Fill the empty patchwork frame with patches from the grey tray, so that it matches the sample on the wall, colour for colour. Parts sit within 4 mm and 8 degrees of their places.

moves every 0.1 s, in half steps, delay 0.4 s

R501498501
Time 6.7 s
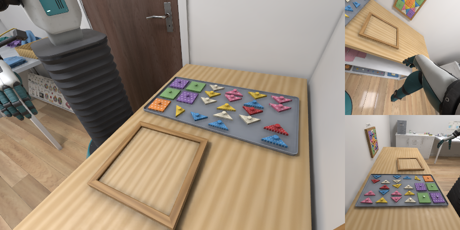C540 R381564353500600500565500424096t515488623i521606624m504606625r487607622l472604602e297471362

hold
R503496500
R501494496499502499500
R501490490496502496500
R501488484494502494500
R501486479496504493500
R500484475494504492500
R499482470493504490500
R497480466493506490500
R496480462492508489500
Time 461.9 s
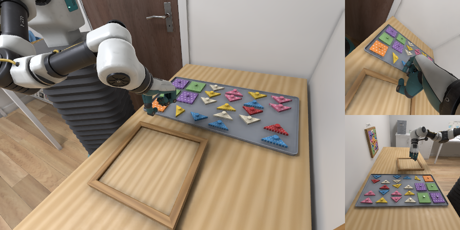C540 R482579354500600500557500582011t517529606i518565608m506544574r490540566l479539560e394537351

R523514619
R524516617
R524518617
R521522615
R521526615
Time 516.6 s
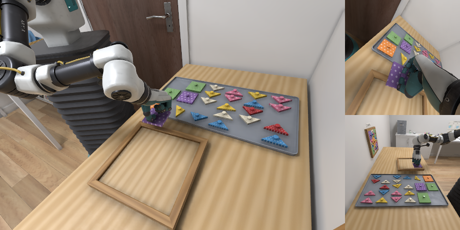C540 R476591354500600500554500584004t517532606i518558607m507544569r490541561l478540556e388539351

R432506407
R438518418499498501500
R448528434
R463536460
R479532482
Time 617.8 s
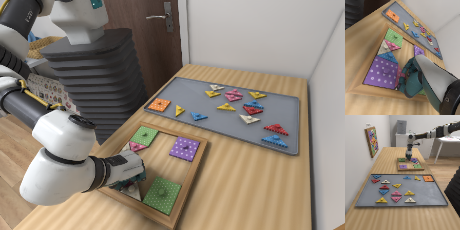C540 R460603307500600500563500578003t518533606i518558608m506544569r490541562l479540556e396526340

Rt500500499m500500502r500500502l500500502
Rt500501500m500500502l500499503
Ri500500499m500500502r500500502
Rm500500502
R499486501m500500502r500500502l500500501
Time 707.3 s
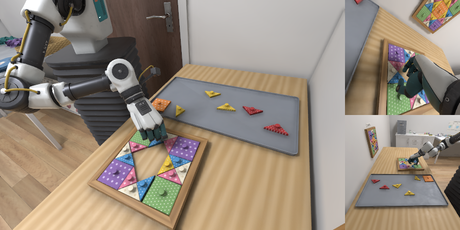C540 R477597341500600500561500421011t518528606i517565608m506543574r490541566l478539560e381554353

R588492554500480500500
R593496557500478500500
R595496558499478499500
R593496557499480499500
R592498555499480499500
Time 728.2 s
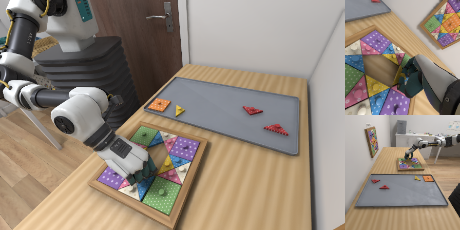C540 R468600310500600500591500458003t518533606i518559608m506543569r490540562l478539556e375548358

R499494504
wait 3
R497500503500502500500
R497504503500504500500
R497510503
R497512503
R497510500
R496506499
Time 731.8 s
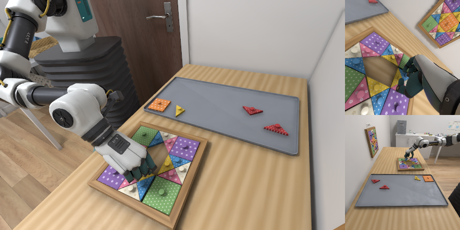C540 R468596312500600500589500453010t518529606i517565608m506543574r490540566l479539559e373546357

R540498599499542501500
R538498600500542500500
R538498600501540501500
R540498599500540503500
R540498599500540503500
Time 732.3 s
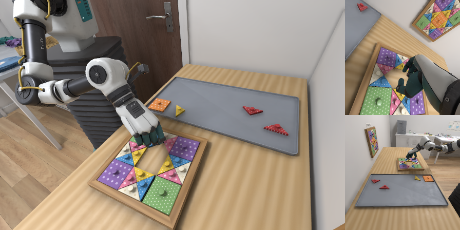C540 R476591333500600500570500428010t518529606i517565608m506543574r490540566l479539559e384564371

R537500599499540501500
R537506599500540500500
R535516592500538500500
R533528583501534501500
R524538564499522501500
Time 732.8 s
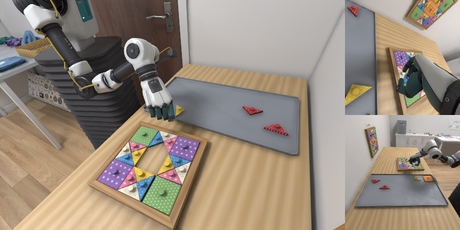C540 R486590357500600500540500408010t518529606i517565608m506543574r490540566l479539559e408577404

R514540540500510500500
R504530518500502500500
R499514507
hold
hold
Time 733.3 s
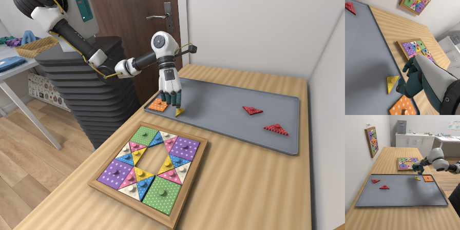C540 R495596378500600500510500401010t518529606i517565608m506543574r490540566l479539559e420575428

hold
R501508501
R503520503
R500526503
R500522503
hold
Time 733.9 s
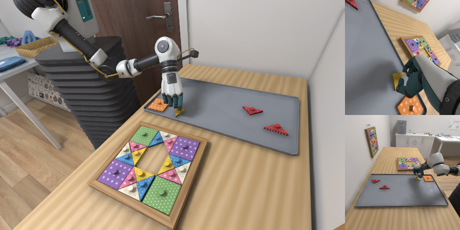C540 R495600380500600500510500400010t518529606i517565608m506543574r490540566l479539559e420575429

R497502503
hold
Rt500505501i501494500
R499496501
Rt500504500i501494499
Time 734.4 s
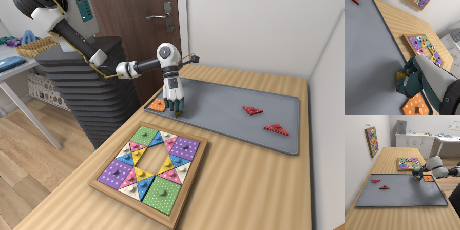C540 R496606381500600500510500400010t518529606i517565608m506543574r490540566l479539559e419576429

Ri501494500
Rt500499499i500498499
Rm500501498r500500498l500500498
R499486501t500501498i500497498m500500497r500500497
R499466501t500503499m500500497l500500498
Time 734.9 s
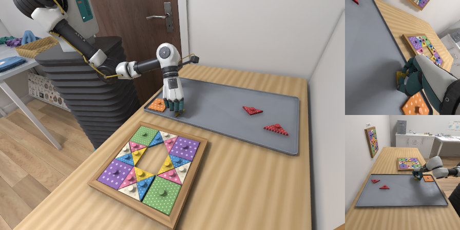C540 R496606381500600500510500400004t518533607i518560608m506543574r490540566l479539559e419576430

R497446494500496500500m500500498r500501498l500500498
R493440484500488500500
R487442467500478500500m500500499
R483454455500468500500
R480468449500462500500
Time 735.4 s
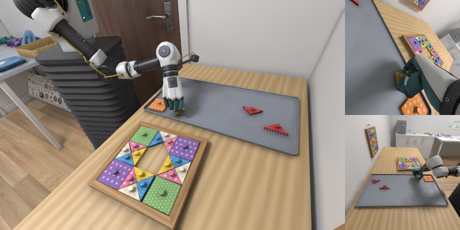C540 R496604381500600500510500400004t518532606i518558608m506543571r490540563l479539557e419576429

R480480449500462500500
R480486449500462500500
R480490449499460499500
R479494451499460499500
R479496448500460500500
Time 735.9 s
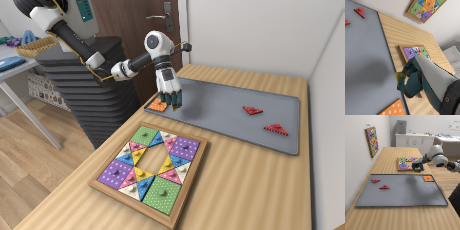C540 R493592372500600500530500405003t518533606i518558608m506543570r490541562l479539556e417577420

R480496449500462500500
R480496449500462500500
R480496449501460499500
R480496449501460499500
R480500449500460497500
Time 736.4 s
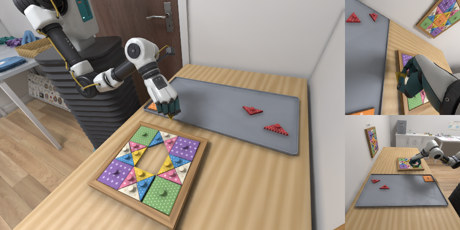C540 R488591358500600500561500421003t518533606i518558608m506543570r490541562l479539556e405578401

R480506449499460499500
R479514451500462500500
R479522451500462500500
R483528458501470499500
R489532472501484499500
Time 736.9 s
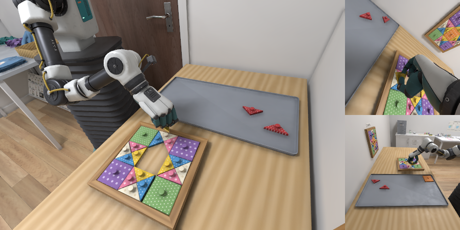C540 R484591345500600500584500446003t518533606i518558608m506543569r490541562l479539556e390569378

R493526484
hold
hold
hold
hold
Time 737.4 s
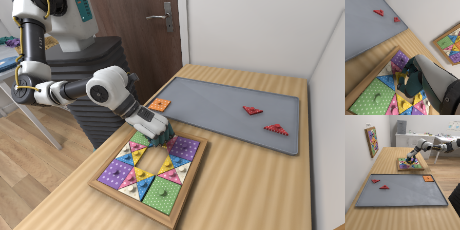C540 R479598334500600500596500471003t518533606i518558608m506543569r490541562l479539556e381559366

R499500504499498499500
R499504504
R497510503500498500500
R497512503
R500510503
R501506504
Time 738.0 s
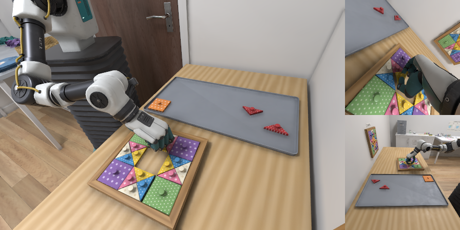C540 R479600333500600500596500472003t518533606i518558608m506543569r490541562l479539556e380560367

R501502504
R500500506
hold
hold
hold
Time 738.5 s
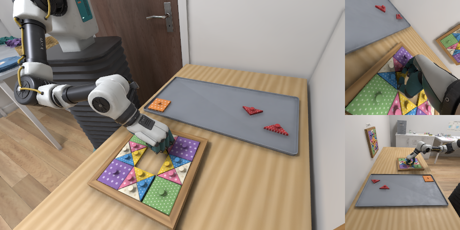C540 R479603333500600500596500473003t518533606i518558608m506543569r490541562l479539556e381561368

Rt501500500i500499500
Rt501500500i500499500
Rt500498500i500502500
Rt499496500i499504499
Rt499495501i499505499
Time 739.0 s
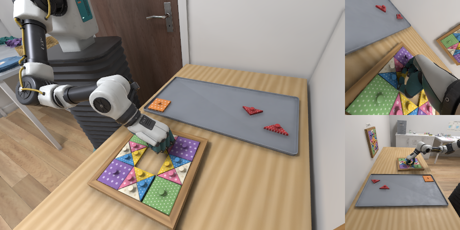C540 R479603334500600500596500473003t518533606i518558608m506543569r490541562l479539556e381562369

Rt499497500i499505500m500500501r500500501l500500501
Rt500499500m500500502r500500502l500500502
Rt500501499m500500504
Rt500501500r500500502l500500502
hold
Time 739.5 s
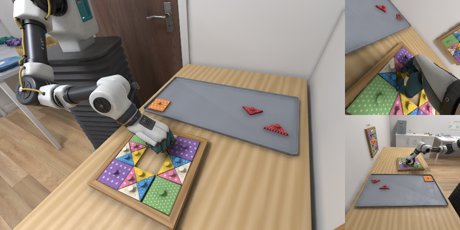C540 R479603334500600500596500473009t518529607i518562608m506543569r490541562l479539556e381562369

R500486503m500500501r500499502
R500468503l501500501
R499450513500498500500
R496444530500496500500
R493448558500492500500
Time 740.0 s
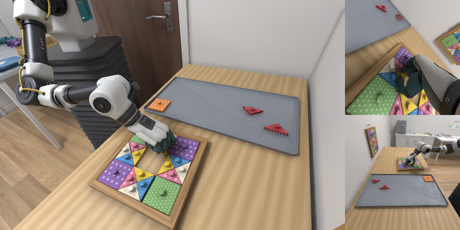C540 R479603334500600500596500473011t517529606i517565608m506543573r490541565l478539559e381562369

R493458589500488500500
R492474610500486500500
R492488616500484500500
R490496617500484500500
R492496616500484500500
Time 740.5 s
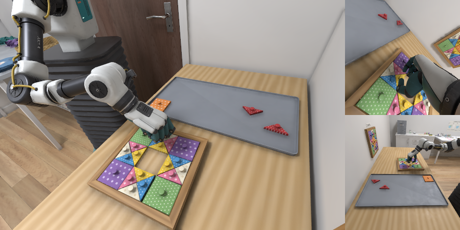C540 R479594339500600500597500475010t517529607i517565608m506543574r490540566l479539559e378558365

R492500616501484501500
R493504617501482501500
R493516609501484501500
R494530593500488500500
R494538568500492500500
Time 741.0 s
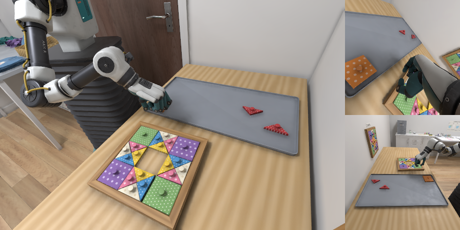C540 R477591367501600499599499488010t517529607i517565608m506543574r490540566l479539559e377569376

R497540540
R497528517
R499514507
hold
hold
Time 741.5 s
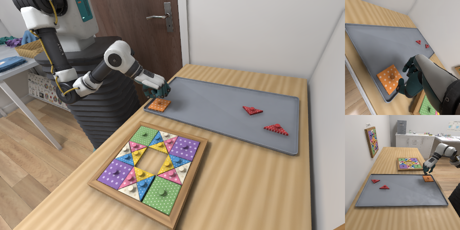C540 R475596392500600500600500500010t517529607i517565608m506543574r490540566l479539559e382584406

hold
R499510501
R500524500
R497528500
R499520501
R499510501
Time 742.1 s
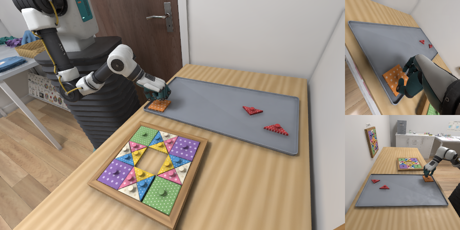C540 R475600394500600500600500500010t517529607i517565608m506543574r490540566l479539559e381585410

hold
hold
Rt500505500i501495500
hold
Ri500495500
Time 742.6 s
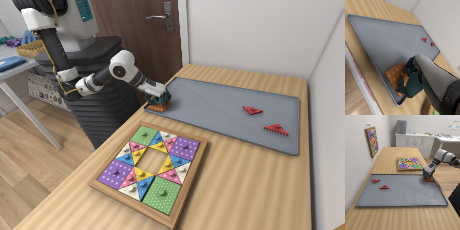C540 R475606393500600500600500500010t517529607i517565608m506543574r490540566l479539559e379585411

Ri500495500
Rt500497499i500499499
Rt500499499i500498499m500500499r500500498l500500499
R500494503t501501499i501498499m500500497r500500497l500500498
R500478503i500497499l500500497
R500456500m500500497r500501498
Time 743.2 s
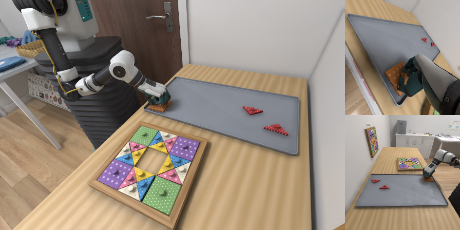C540 R475606393500600500600500500004t517533607i518560609m506543574r490540566l479539559e379585411

R500440486i500497499r499501498
R499436467t499502499
R497444438500498500500
R499456411
R497474395
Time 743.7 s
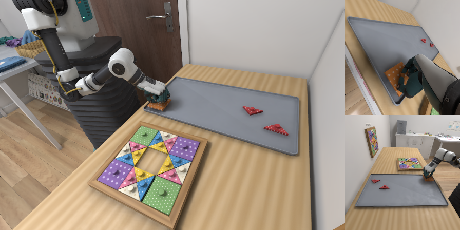C540 R475602393500600500600500500004t518532606i518559608m506543571r491540563l479539557e380585410

R497486390
R497494387500498500500
R497496387
R499496385
R497496384
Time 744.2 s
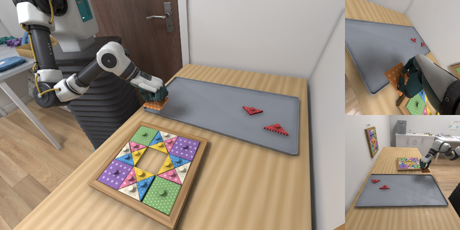C540 R475591376500600500600500501003t517533606i518558608m506543570r490541562l479539556e376571380

R499500383
R497504387
R497516401500498500500
R497528415
R499538445
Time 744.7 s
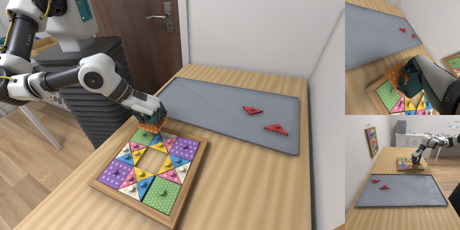C540 R474591346500600500600500502003t517533606i518558608m506543570r490541562l479539556e371548358

R499536473
R497522492
hold
hold
hold
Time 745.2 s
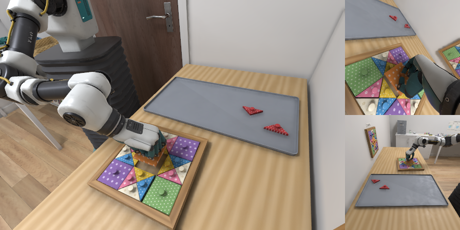C540 R474597323500600501600500503003t517533606i518558608m506543570r490541562l479539556e379548357

R499498504499502499500
R499502504499504499500
R497506503500504500500
R497510503
R497510503
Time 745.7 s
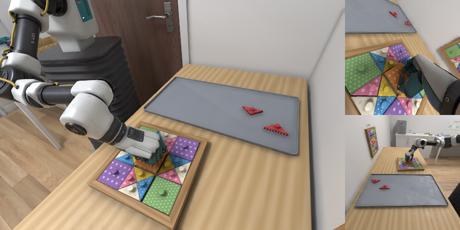C540 R474600321500600500600500503003t517533606i518558608m506543570r490541562l479539556e380549359

R499506504
R497502503
R497500503
hold
R500498503
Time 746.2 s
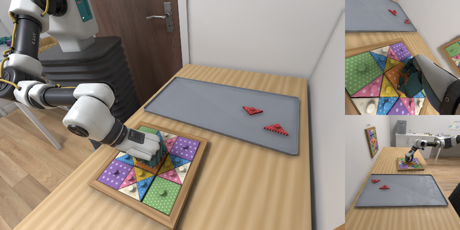C540 R474602321500600500600500501003t517533606i518558608m506543570r490541562l479539556e380551360

hold
hold
hold
Rt500501500i500499499
Rt500500499i500499500
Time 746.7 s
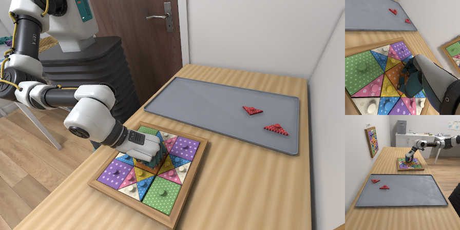C540 R473603321500600500600500501003t517533606i518558608m506543570r490541562l479539556e380551360

Rt500498500i500502500
Rt500495502i500504500
Rt500495501i500505500
Rt500498500i499505500m500500501r500500501l500500501
Rt500500499m500500503r500500502l500500502
Rm500500503
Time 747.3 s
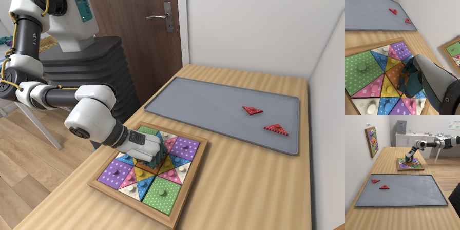C540 R474603322500600500600500501004t517532606i518559608m506543570r490541562l479539556e380551360

Rm500500503r500500502l500500502
Rr500500502
R497484503
R497466503l501500501
R499446504
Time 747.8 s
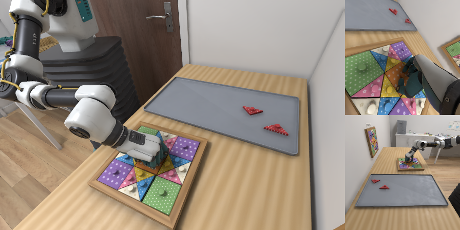C540 R474603321500600500600500501011t517529607i517566608m506543572r490541564l478539558e380551360

R499432507
R500420517t499490501i499511500
R501408535t498487502i498514501
R503408557t499488502
R506422579
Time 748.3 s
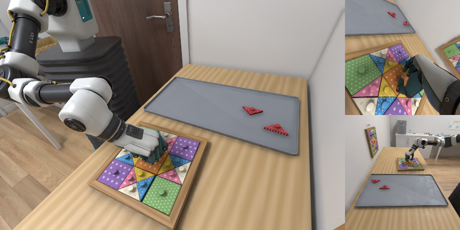C540 R473597322500600500600500501011t517529606i517566608m506543574r490541566l479539560e379548358

R506446596t500498500i500501500
R508474607
R507490612
R510498615
R510496615
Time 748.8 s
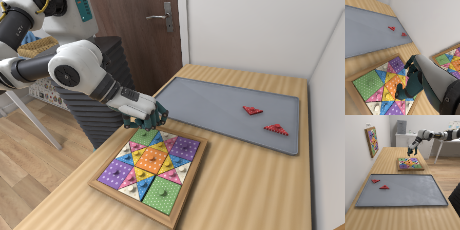C540 R475577334500600500600500501032t516514609i515579609m506543574r490541566l479539560e372534351

R510498615
R508496607
R507496598
R507496578
R504498558
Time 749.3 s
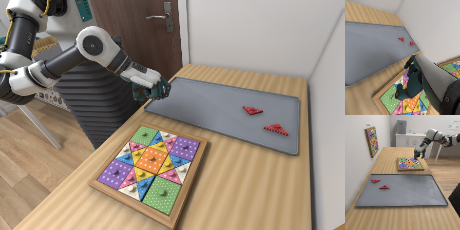C540 R477575362500600500600500501032t516515608i516579609m506543574r490541566l479539560e374548358

R501498538
hold
hold
hold
R500496503
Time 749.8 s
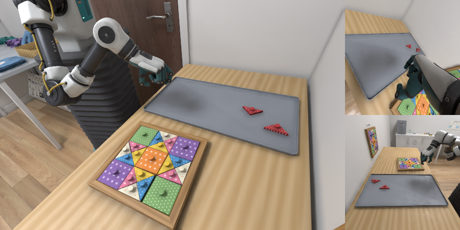C540 R478575382500600500600500501032t516515608i516579609m506543574r490541566l479539560e389572382

hold
hold
hold
hold
hold
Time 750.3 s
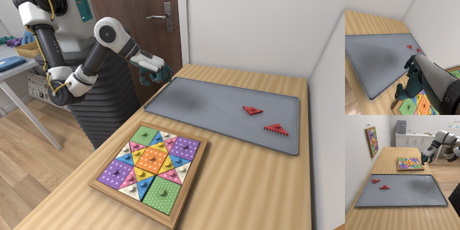C540 R478575383500600500600500501032t516515608i516579609m506543574r490541566l479539560e390574385

hold
hold
hold
hold
hold
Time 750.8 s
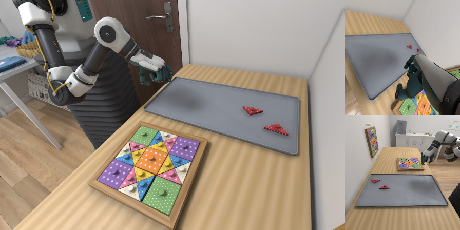C540 R478575383500600500600500501032t516515608i516579609m506543574r490541566l479539560e391574385

hold
hold
hold
hold
hold
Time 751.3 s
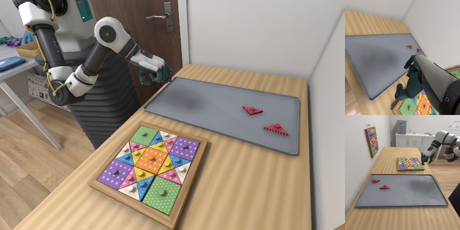C540 R478575383500600500600500501032t516515608i516579609m506543574r490541566l479539560e391574385

done
